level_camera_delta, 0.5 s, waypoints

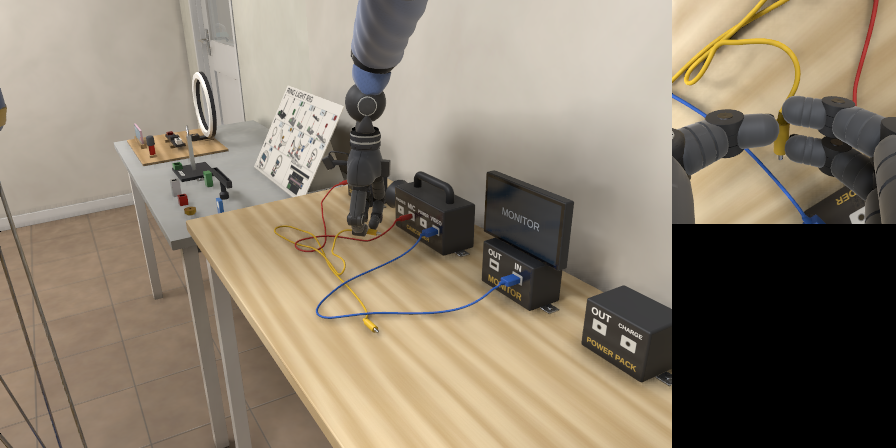R 33 495 1109, -4 100 1, 32 1 95, 3, tips 0 -15 159, 15 8 161, -15 12 160. Base. Camera 558, -2 40 92, 100 5 0

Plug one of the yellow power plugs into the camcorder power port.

R528498507499444492497t500506496i500493496m500496498 B500500500
